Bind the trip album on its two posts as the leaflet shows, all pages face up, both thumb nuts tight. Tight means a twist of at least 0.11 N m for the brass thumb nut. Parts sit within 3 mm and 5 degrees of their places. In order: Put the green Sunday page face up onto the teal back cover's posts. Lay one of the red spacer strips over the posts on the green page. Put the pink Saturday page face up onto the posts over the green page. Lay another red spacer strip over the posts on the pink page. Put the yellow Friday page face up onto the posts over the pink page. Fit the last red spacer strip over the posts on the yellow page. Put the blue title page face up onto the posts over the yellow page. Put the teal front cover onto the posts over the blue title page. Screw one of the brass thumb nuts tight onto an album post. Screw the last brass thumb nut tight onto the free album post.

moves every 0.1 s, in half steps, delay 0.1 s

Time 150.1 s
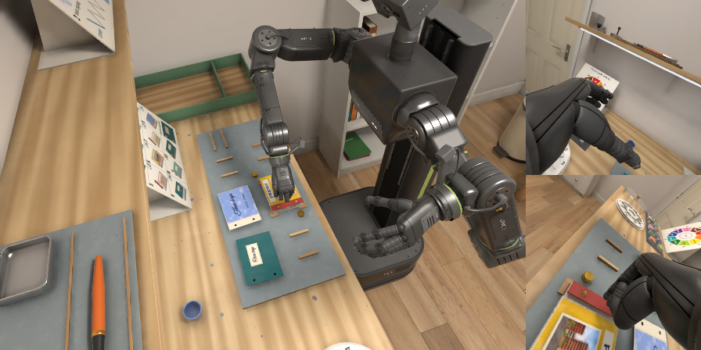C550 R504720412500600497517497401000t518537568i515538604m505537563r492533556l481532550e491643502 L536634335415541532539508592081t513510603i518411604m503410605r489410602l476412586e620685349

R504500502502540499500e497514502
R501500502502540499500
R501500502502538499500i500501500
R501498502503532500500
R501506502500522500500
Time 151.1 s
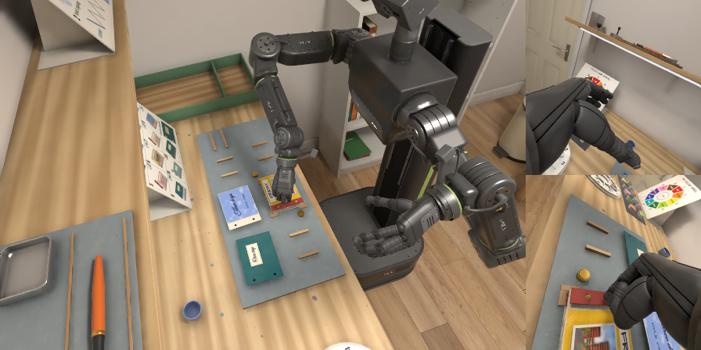C550 R504725413500600500478500402000t518537568i515539604m505537563r492533555l481532550e491648502 L536634335415541532539508592081t513510603i518411604m503410605r489410602l476412586e620685349

R501514502
R501510502
R501508502i500501501
R501506502
hold
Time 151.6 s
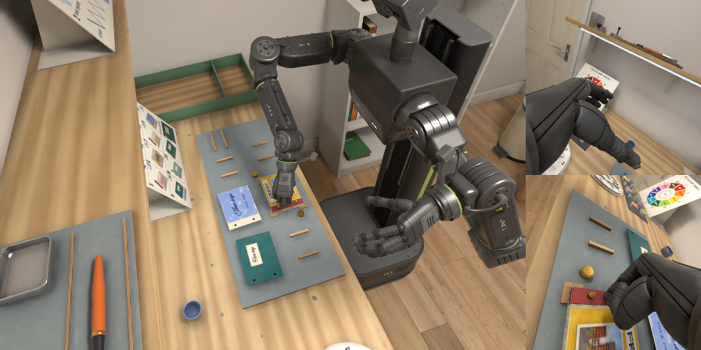C550 R504728412500600500478500402000t517537568i515539604m505537563r492533555l481532550e490651501 L536634335415541532539508592081t513510603i518411604m503410605r489410602l476412586e620685349

R502502503
Ri499502501
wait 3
R500490503i499503501
R500478503
R501462502
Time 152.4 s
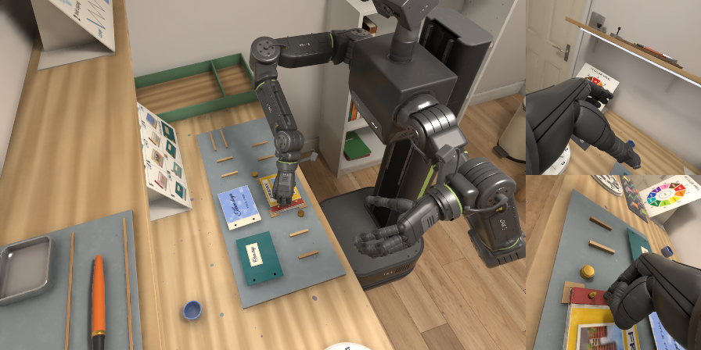C550 R504728413500600500478500402000t518537568i515539604m505537563r492533555l481532550e490651501 L536634335415541532539508592081t513510603i518411604m503410605r489410602l476412586e620685349

R502456503i500499500
R502466503
hold
R501494502
hold
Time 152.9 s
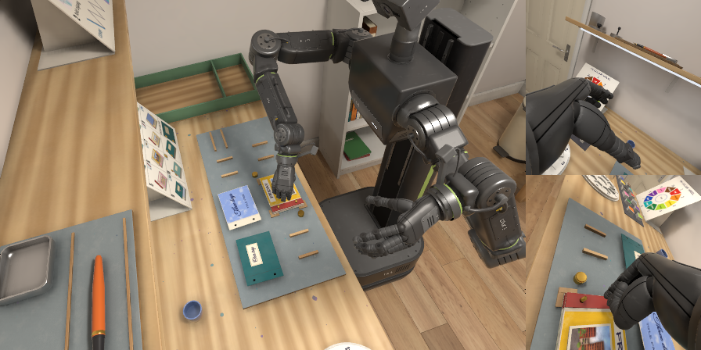C550 R504721413500600500478500402000t518537568i514540605m505537563r492533555l481532550e491647502 L536634335415541532539508592081t513510603i518411604m503410605r489410602l476412586e620685349

R501498502
hold
Rt500500502i499504501
Rt498496518i498522504m500503509r500500505l500500501
Rt497478533i499547499m498522529r498508525l500499512
Rt497453530i501558488m498555532r497541541l497518534
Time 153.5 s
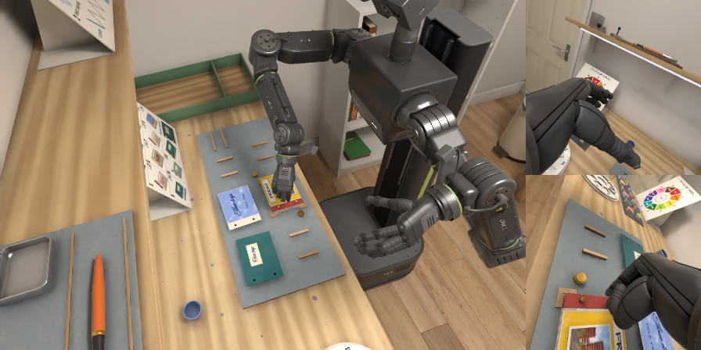C550 R504721413500600500478500402000t517537572i513546606m505537565r492533556l481532550e491646502 L536634335415541532539508592081t513510603i518411604m503410605r489410602l476412586e620685349

Rt495438506i505546484m499567518r496569529l492552533
Rt497452492m500550501r498568507l493573505
Rt499474487i503512491m501523494r502537494l495556487
Rt501490492m500510495r502515493l499526483
Rt501496496r501507496l500507492
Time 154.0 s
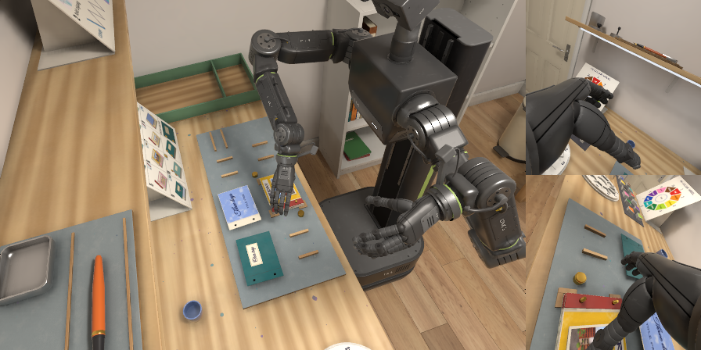C550 R504721413500600500478500402081t512471592i517608591m503606593r489605591l474601574e491646502 L536634335415541532539508592081t513510603i518411604m503410605r489410602l476412586e620685349

R494498502500506500500t500504504i500495504m500497504r500498503l502498503
R481496501500516500500t500504504i500495504m500496504r500496504l502498503
R466492500500526500500m500495504r500495504l501498503
R452490498500536500500t500503501i500496503m500495503r500496503l501496504
R443490500500542503500t500502501i500496503m500496503l501497503e501500494
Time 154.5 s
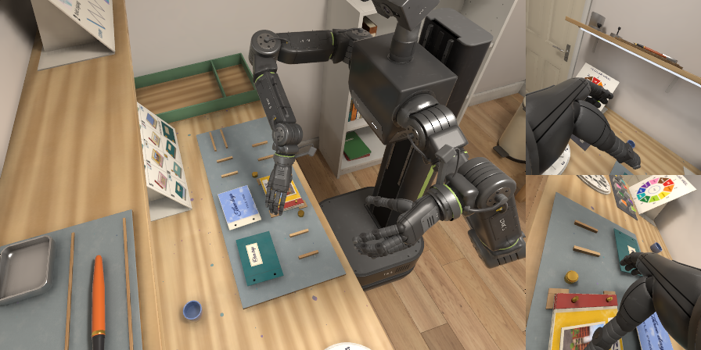C550 R500720412501600500469500405081t513473594i517605594m503605595r489605593l475602574e491647503 L536634335415541532539508592081t513510603i518411604m503410605r489410602l476412586e620685349

R440492499500544503500t500502501e502502489
R439494498500546503500t500502502e502504489
R440496499498546501500t500499500m500499500e503508483
R440498499498546501500t500503501i500498501m500498500e504504482
R439502498498544501500t500501500i500501500m500499500
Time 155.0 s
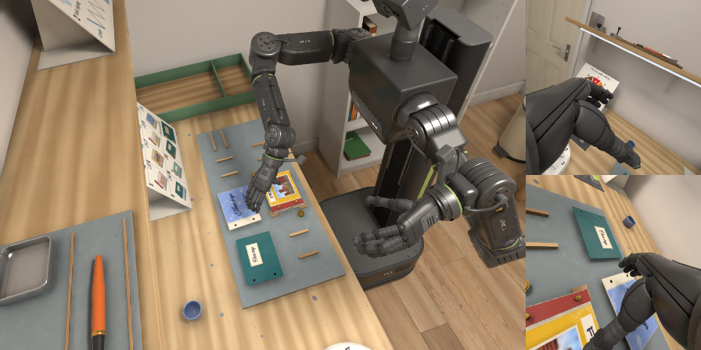C550 R489719412500600500442500419081t513476596i517601596m503602598r489602595l476599577e491648501 L536634335415541532539508592081t513510603i518411604m503410605r489410602l476412586e620685349

R439504498500544503500t500504502i500499501
R439508498500546503500t500503502
R440510499500546503500
R440514499498546501500t500498499i500501500m500501500
R444514498498542501500
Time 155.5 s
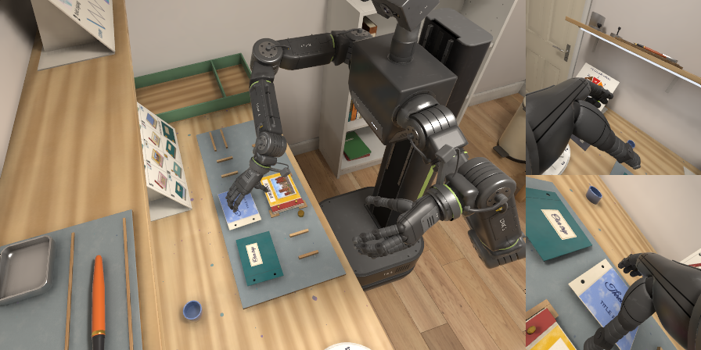C550 R474721411499600500416499446081t513480598i517600597m503601598r489602595l476599577e492650496 L536634335415541532539508592081t513510603i518411604m503410605r489410602l476412586e620685349

R454514499500536500500
R467508499501526502500
R483504500
hold
R500500503
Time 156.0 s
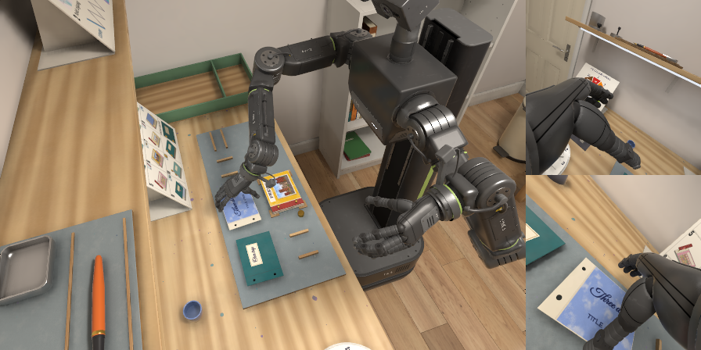C550 R465723410499600500406499465081t513477596i517602597m503602598r489602595l476599577e493654491 L536634335415541532539508592081t513510603i518411604m503410605r489410602l476412586e620685349

hold
hold
R501518504498502501500e502504493
R501536504498504501500
R501542504
R501536502
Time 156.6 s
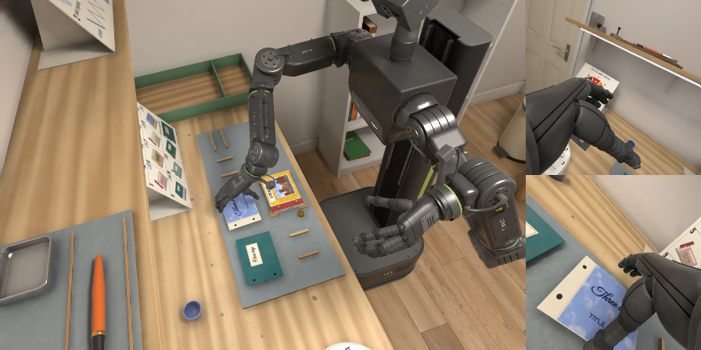C550 R465726410499600500406499466081t513477596i517602597m503602598r489602595l476599577e493655490 L536634335415541532539508592081t513510603i518411604m503410605r489410602l476412586e620685349

R501528502
R501520502
R502512503
hold
hold
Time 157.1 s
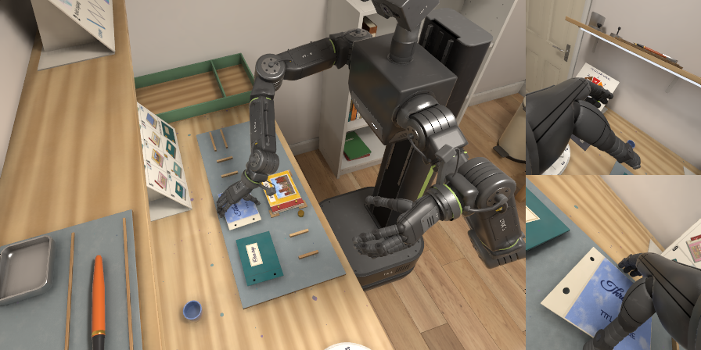C550 R465732410498600500406498466081t513477596i517602597m503602598r489602595l476599577e494659489 L536634335415541532539508592081t513510603i518411604m503410605r489410602l476412586e620685349

hold
R501498502t500502502i500494504m500497502r500497502l500498502
Rt500505503i500492505m500495503r500494504l500496504
Ri500491505m500495503
Rt500504502i500492504m500495503r500494503l500495504
Rt500498499i500496502m500496503r500494503l500496503
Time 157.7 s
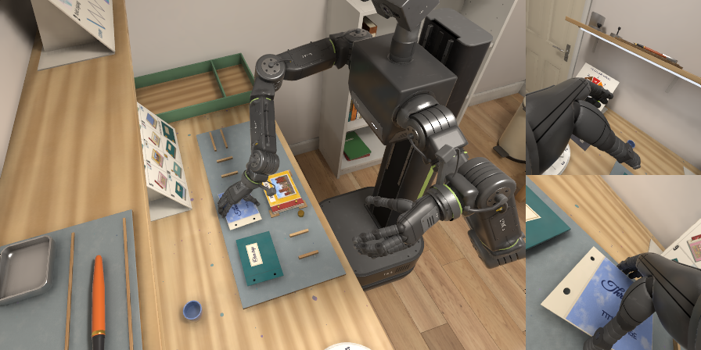C550 R465733410498600500406498466081t513480598i517597600m503598600r489598598l476597579e494659489 L536634335415541532539508592081t513510603i518411604m503410605r489410602l476412586e620685349

Rm500495503r500497502l500496503
Rt500503501i500493503m500500499r500501500l500494504
Rt499506503m500501499r500501500
Rt499505502i501495502r500498501
Rr500498501
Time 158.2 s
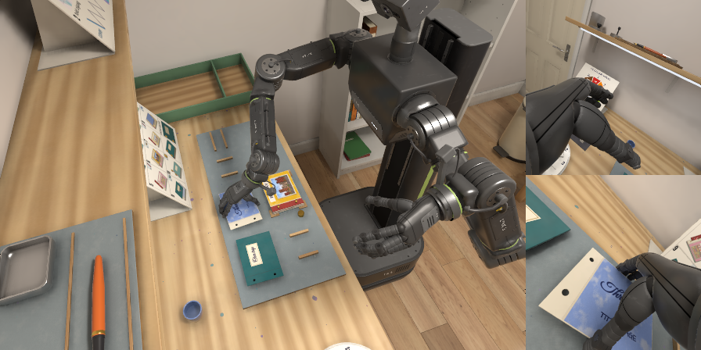C550 R465732410498600499406498466081t513479598i517595602m503594603r489595600l476589585e494659489 L536634335415541532539508592081t513510603i518411604m503410605r489410602l476412586e620685349

Rr500497501
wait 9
R500500503t499502501i499494503
R500498503
R500496503i500495502
R501494502
R501492502
R501492502
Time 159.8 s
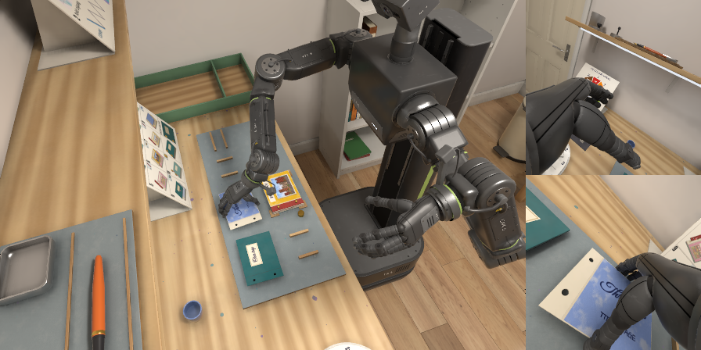C550 R465732410498600499406498466081t513479598i517594602m503595602r489594600l476587586e494659489 L536634335415541532539508592081t513510603i518411604m503410605r489410602l476412586e620685349

R501492502
R502492503
hold
hold
R500498503
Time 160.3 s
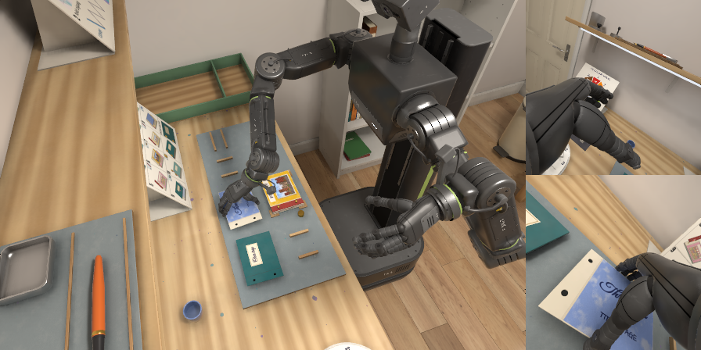C550 R465731410498600500406498466081t513480598i518594602m503595602r489594600l476587586e494658489 L536634335415541532539508592081t513510603i518411604m503410605r489410602l476412586e620685349

hold
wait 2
R501500502497500500500
R502504503494500502500
R502506503491500501500
R501506504491500501500
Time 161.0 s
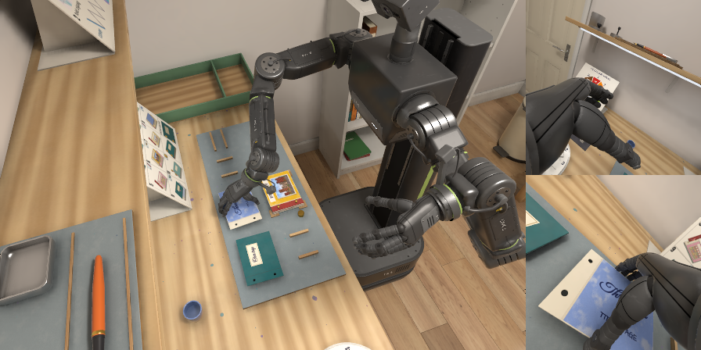C550 R465731410498600498406497466081t513480598i518594602m503595602r489594600l476587586e493659490 L536634335415541532539508592081t513510603i518411604m503410605r489410602l476412586e620685349

hold
hold
R501500502
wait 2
Rt500504501r501498501
Rt498502501i500498501r500499500
Rt500499500i500499500r500499500
Rt500498499i500500499m500501499r500500499l500501499
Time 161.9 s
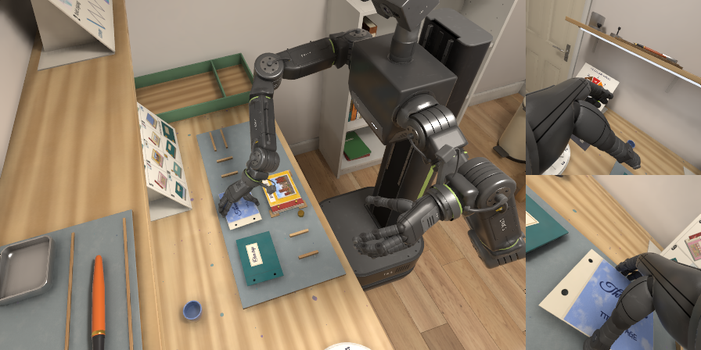C550 R465732410498600494406496467081t513480598i518595602m503596602r490595600l476587586e493660491 L536634335415541532539508592081t513510603i518411604m503410605r489410602l476412586e620685349

Rt499498499i500501499m500502499r500502499l500502499
Rt498498498i500503498m500503498r500503499l500503498
Rt499498498i500505497m500503498r500504498l500503498
Rt500496497i500509494m500504498r500506496l500507495
Rt501499498i500511492m500503498l500508494
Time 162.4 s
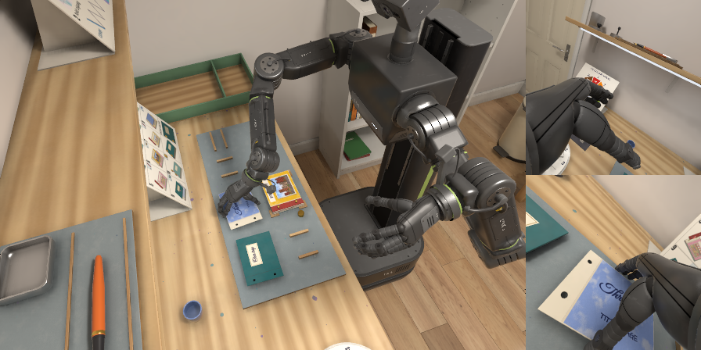C550 R465732410498600494406496467081t512477597i517594602m503598601r489597599l476589585e493660491 L536634335415541532539508592081t513510603i518411604m503410605r489410602l476412586e620685349

Rt501502501i500508494
Ri500504496r500501499l500504497
R502498503503500500500i501502498l500503498
R505500504509500499500i501502498
R507502502510500497500i501502498
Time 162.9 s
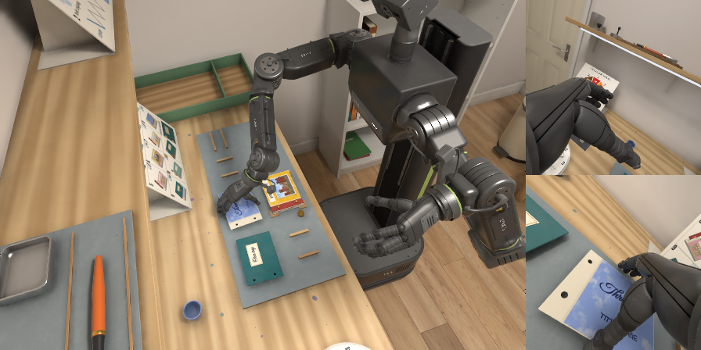C550 R465732410498600495406496467081t513477596i517601598m503601598r489602595l476597579e493660491 L536634335415541532539508592081t513510603i518411604m503410605r489410602l476412586e620685349

Ri500502498
Ri500502498
R501500502i500503497
Ri500503497
Ri500503497
hold
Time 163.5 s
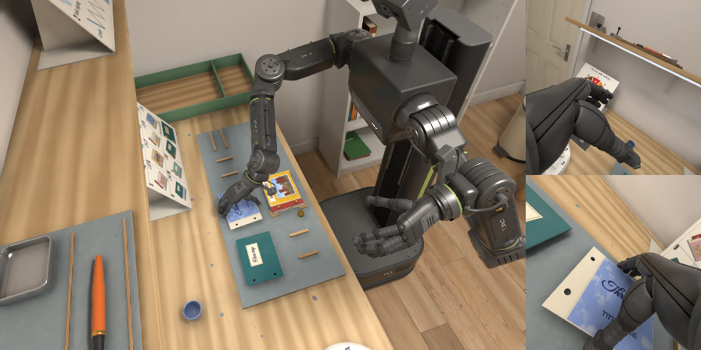C550 R466733410499600500406499466081t513477597i518600599m503601598r489602595l476597579e494660489 L536634335415541532539508592081t513510603i518411604m503410605r489410602l476412586e620685349

hold
Rt500505503i500485507m500495504r500494504l500495504
Rm500495503
Rt500505503i500491504m500495503r500494503l500495504
Rt501500500i500495502m500494503r500494503l500494504
Rt500501500r500495503l500494504
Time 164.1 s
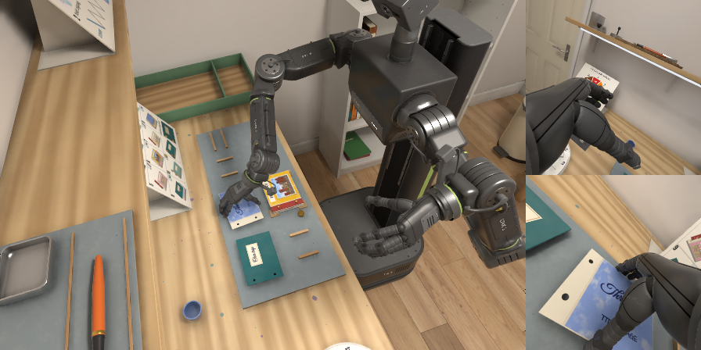C550 R466732410499600499406499466081t512478597i518593602m503596601r489596599l477591584e494660489 L536634335415541532539508592081t513510603i518411604m503410605r489410602l476412586e620685349

Rm500495503
Rm500495502r500501500l500497502
Rr500501499l500496502
R502502503m500494501
Rl500497502
Rl500498501
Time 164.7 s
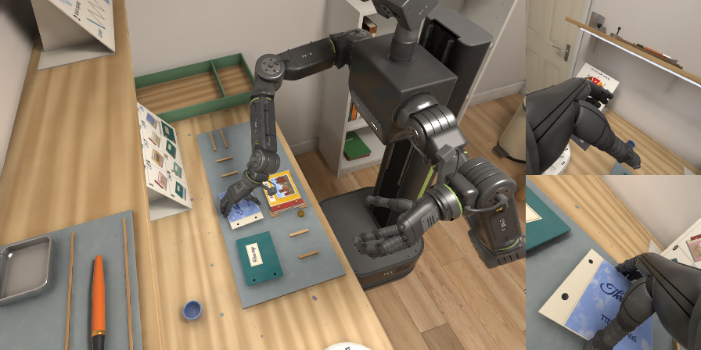C550 R466732410498600499406498466081t513478597i518593603m503592604r489594600l477582589e494659489 L536634335415541532539508592081t513510603i518411604m503410605r489410602l476412586e620685349

Rt500504501i500494502m500498500l500503499
hold
hold
Rt500501501i500497501m500499500l500501500
Rt501500500i500499500m500500501l500498501
Rt500499500i500501500m500501500r500501499l500499501
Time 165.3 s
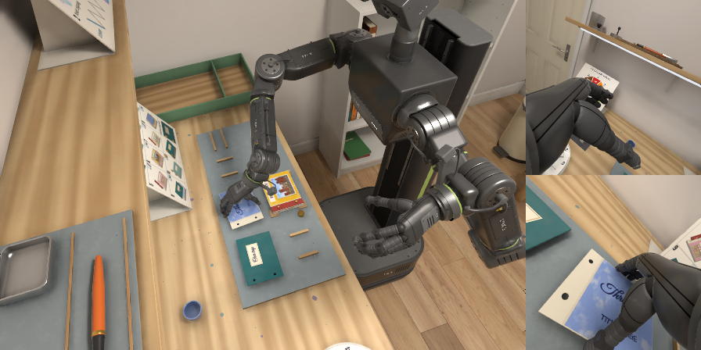C550 R466732410499600499406498466081t513478596i518593602m503592604r489594600l477583588e494659489 L536634335415541532539508592081t513510603i518411604m503410605r489410602l476412586e620685349

Rt500498499i500502499m500502499r500502499l499500500
Rt499497498i500503498m500503498r500503498l500502499
Rt500497498i500503498m500504498r500504498
Rt500495495i500510492m500512492r500508494l500507496
Ri500514490m500510493r500507495l500509494
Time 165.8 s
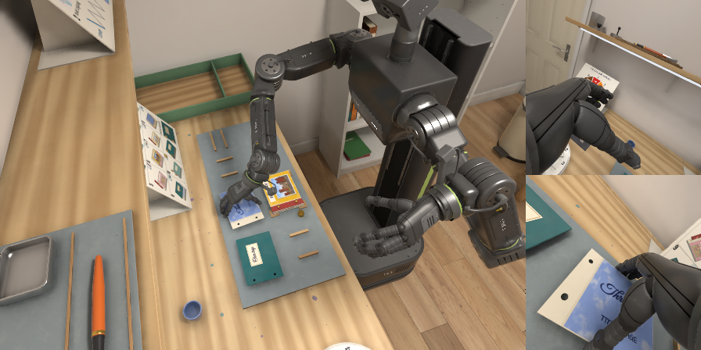C550 R466733410499600499406499466081t513475595i518594602m503594603r489596599l477582589e494660489 L536634335415541532539508592081t513510603i518411604m503410605r489410602l476412586e620685349

Rt500498498i500511491m500506495l500513491
Rt500501502i500502498m500501499l499514489
R502498503500498500500t500503503
R505496506500496500500t500504503i500497502
R506496508500494500500i500498501
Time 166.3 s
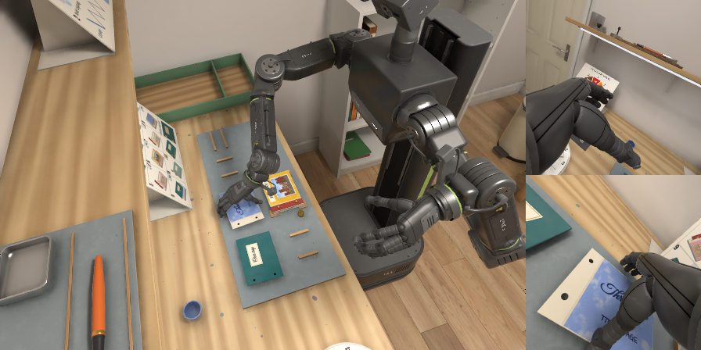C550 R466733411499600500406499466081t513472593i518605594m503604596r489604593l476598578e494660490 L536634335415541532539508592081t513510603i518411604m503410605r489410602l476412586e620685349

R505498506
hold
hold
R501500502
hold
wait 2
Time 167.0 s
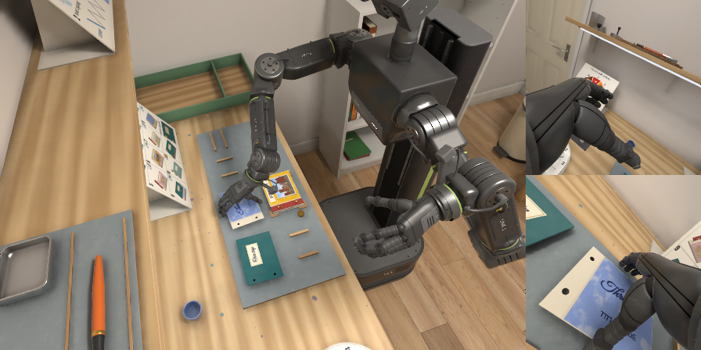C550 R466733411499600500407499464081t513475595i518603595m503604596r489604593l476599577e493659491 L536634335415541532539508592081t513510603i518411604m503410605r489410602l476412586e620685349

Rt500504503i500496503m500496504r500496503l500497502
hold
Ri500496503m500496503
Rt500501500i500499500m500499500
Rt500504501i500498501m500498500
Rt500508503i500496502m500497501
Rt500509504i500495502m500496501
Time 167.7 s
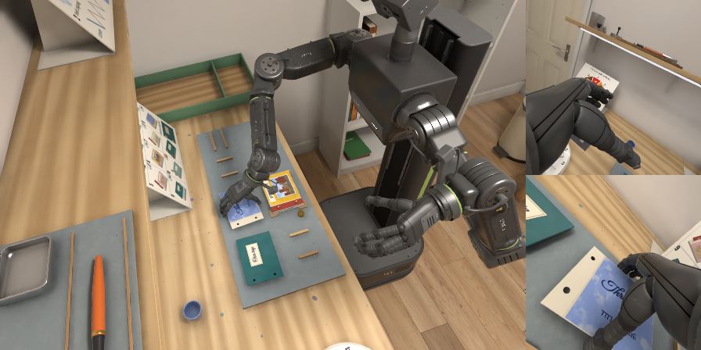C550 R466733411499600500407499464081t513480597i518599598m503599600r489600596l477594581e493659491 L536634335415541532539508592081t513510603i518411604m503410605r489410602l476412586e620685349

Ri500495502m500496501r500493504l500497502
Rm500497501l500496503
Rt500505502i500496502r500494504
Rt500504502i500497502r501500500l499500500
Rt499502501i500499501m500499501
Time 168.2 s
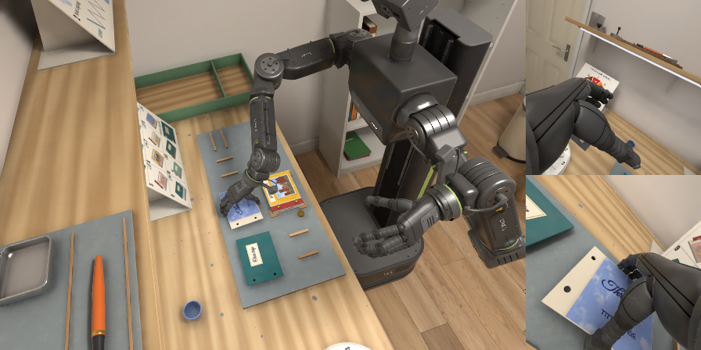C550 R466733411499600500407499464081t513482599i518597599m503597601r489596599l477589585e493659491 L536634335415541532539508592081t513510603i518411604m503410605r489410602l476412586e620685349

Rt499501500r500499500
Rr500499500
Rm500499500r499500500
R501498502
R501496502t499500500
R501490502t500499500
R501486502
R502478503t500502501i500497501m500498501r501499500l500499500e500484497
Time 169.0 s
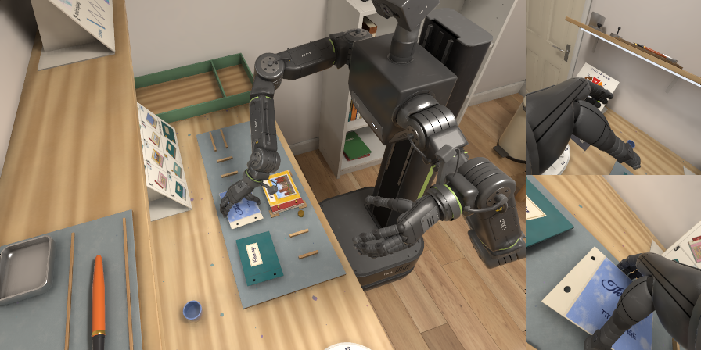C550 R466732411499600500407499464081t513482599i518597599m503597601r489597598l477589585e493659491 L536634335415541532539508592081t513510603i518411604m503410605r489410602l476412586e620685349

R502472503t500503501e500480500
R501466502i500498501e501474502
R501464502m500498501e500480500
R501472502
hold
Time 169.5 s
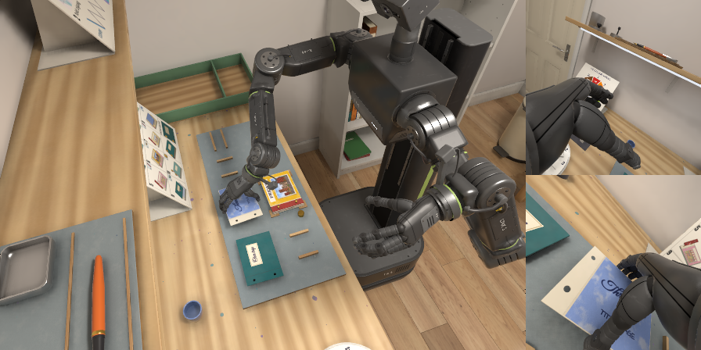C550 R466727411499600500407499464081t513482599i518597599m503597601r490597598l477586587e493655491 L536634335415541532539508592081t513510603i518411604m503410605r489410602l476412586e620685349

hold
hold
R521496515
R543496525500502500500
R565494539
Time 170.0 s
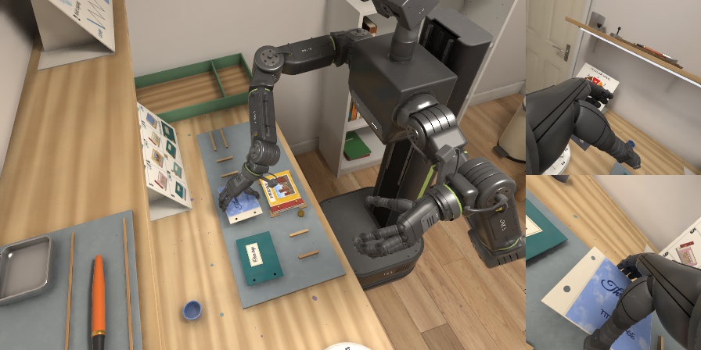C550 R467725411499600500407499464081t513482599i518597599m503597602r490597598l477586587e493654492 L536634335415541532539508592081t513510603i518411604m503410605r489410602l476412586e620685349

R577494545500504500500e495478524
R585496549500504500500
R586498551501504502500
R586500551502504499500e500478510
R584502550502504499500e504468499
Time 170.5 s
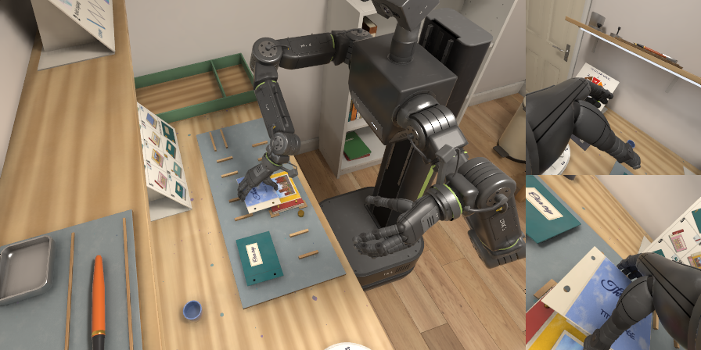C550 R483724420498600499406498466081t513482599i518597599m503597602r490597598l477586587e491650498 L536634335415541532539508592081t513510603i518411604m503410605r489410602l476412586e620685349

R575504545e507468492
R560502535502502499500e509470486
R536502523e508480487
R518500511
hold
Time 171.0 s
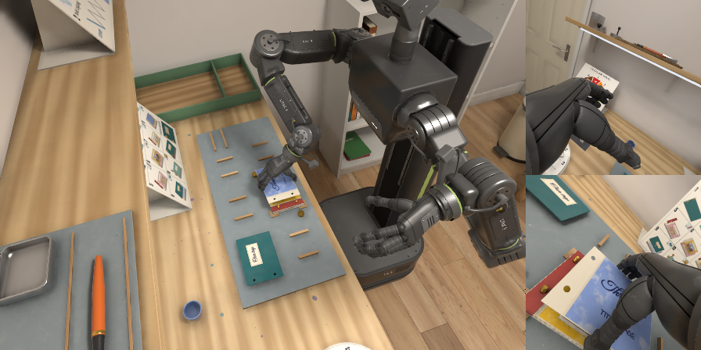C550 R497724429498600500405498468081t513482599i518597599m503597602r490597598l477587586e493644497 L536634335415541532539508592081t513510603i518411604m503410605r489410602l476412586e620685349

hold
hold
R505502494
R509504486
R512506479
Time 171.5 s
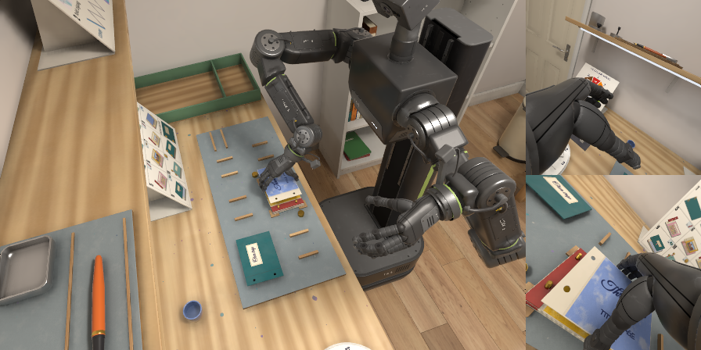C550 R498725429499600500405499468081t513482599i518597599m503597602r490597598l477587586e493643496 L536634335415541532539508592081t513510603i518411604m503410605r489410602l476412586e620685349

R511506477
R507508485501500502500
R504506495
R501506502
R501504502
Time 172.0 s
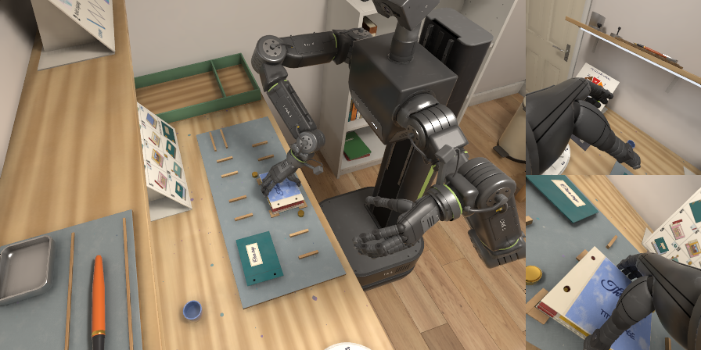C550 R500726425498600501405499468081t513482599i518597599m503597602r490597598l477587586e494645492 L536634335415541532539508592081t513510603i518411604m503410605r489410602l476412586e620685349

R501504502
Rt498502501i500497502
R501502502
hold
hold
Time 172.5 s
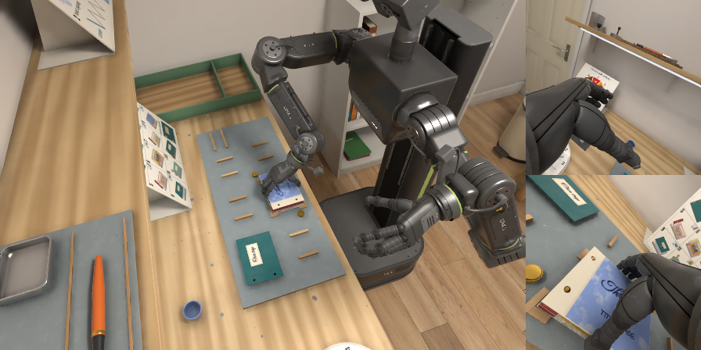C550 R500727424498600501405498468081t513482599i518597600m503597602r490597598l477587586e494646491 L536634335415541532539508592081t513510603i518411604m503410605r489410602l476412586e620685349

hold
R501498502500502500500
R501500502
Rt501502501i500497501
R501502502
R501502502
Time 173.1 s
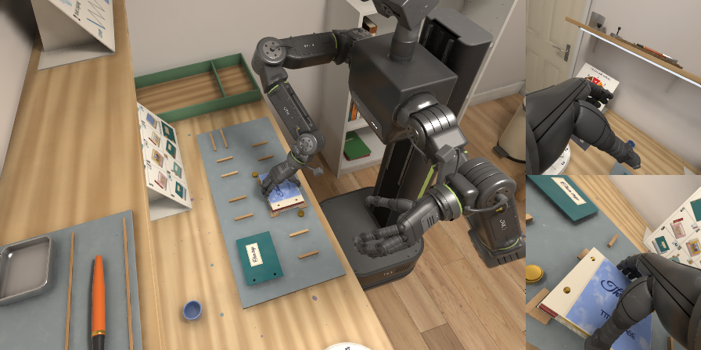C550 R500728424498600501405499469081t512482599i518597600m503597602r490597598l477587586e494647491 L536634335415541532539508592081t513510603i518411604m503410605r489410602l476412586e620685349

R501504502
hold
hold
hold
R501504504
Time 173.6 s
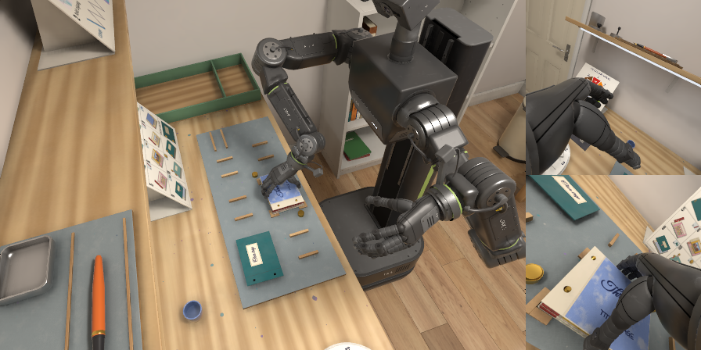C550 R500728424498600501405499469081t513482599i518597600m503597602r490597598l477587586e494647491 L536634335415541532539508592081t513510603i518411604m503410605r489410602l476412586e620685349

R501508504
R501508504
hold
hold
hold
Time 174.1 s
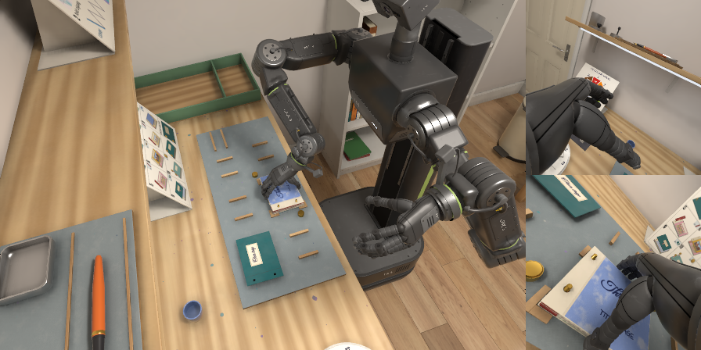C550 R500730425498600501405499469081t513482599i518597600m503597602r490597598l477587586e494648491 L536634335415541532539508592081t513510603i518411604m503410605r489410602l476412586e620685349

Rt499502500i500498500m500499500
Rt500501500i500499500
Rt500499500i500501500m500501500r500501500
Rt500498499i500501499m500501499r500502499
Rt500498499i500502499m500502499r500503498l500502499
Rt499497498i500503498m500503498r500503498l500503498
Rt500495496i500506496m500506496r500506496l500507495
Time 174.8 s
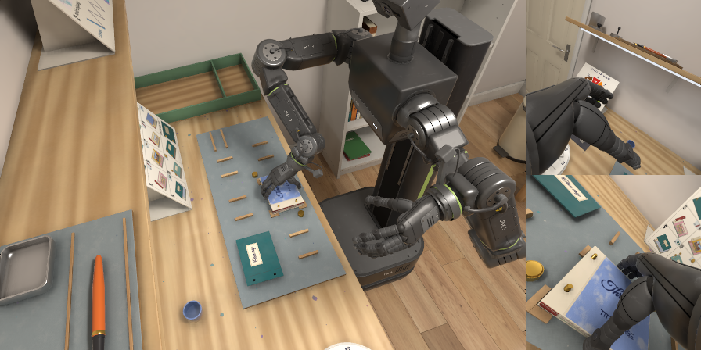C550 R500730425498600501405499469081t513480599i518598599m503598601r490598598l477587586e494648491 L536634335415541532539508592081t513510603i518411604m503410605r489410602l476412586e620685349

Rt499495496i500504497m500505496r500504497l500511492
hold
Rr500501499
R501498502t500501500l499504497
R501488502t500501501
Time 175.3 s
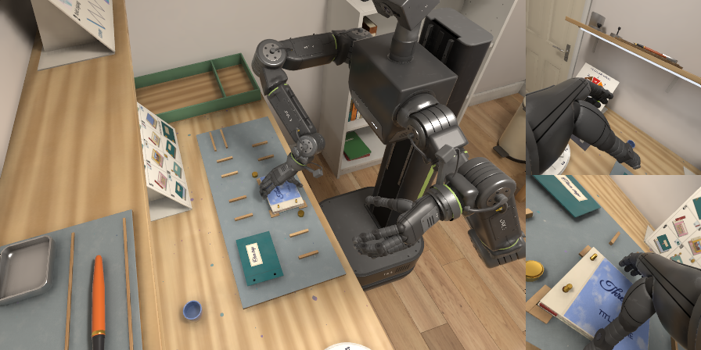C550 R500730425498600501405499469081t512475594i518603595m503604597r490603594l476598578e494648491 L536634335415541532539508592081t513510603i518411604m503410605r489410602l476412586e620685349

R501476502e503482500
R501470502e504470502
R502468503e509458499
R502466503e512452496
R501464502e510458500
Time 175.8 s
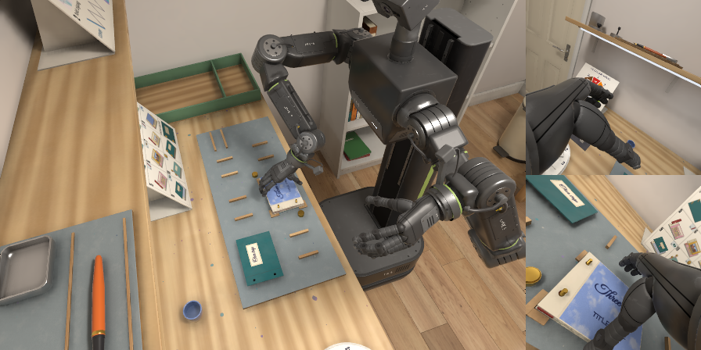C550 R500726425498600501405498469081t512476595i518603595m503604596r490604593l476599577e494644491 L536634335415541532539508592081t513510603i518411604m503410605r489410602l476412586e620685349

R501472502e507472500
hold
hold
hold
hold
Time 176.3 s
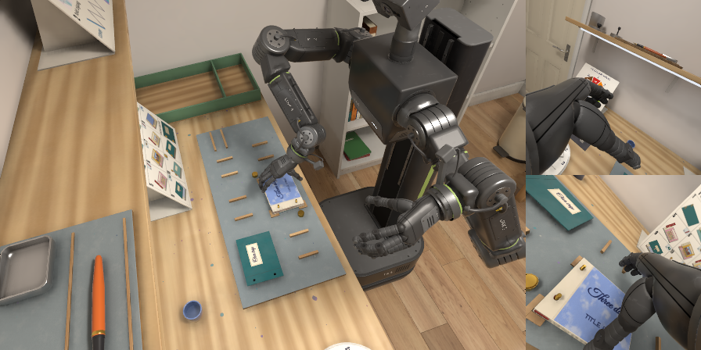C550 R500721425498600501405499469081t512476595i518603595m503604596r490604593l476599577e496638491 L536634335415541532539508592081t513510603i518411604m503410605r489410602l476412586e620685349

B500502505
B501509519
B502517537
B502524551
B501526556
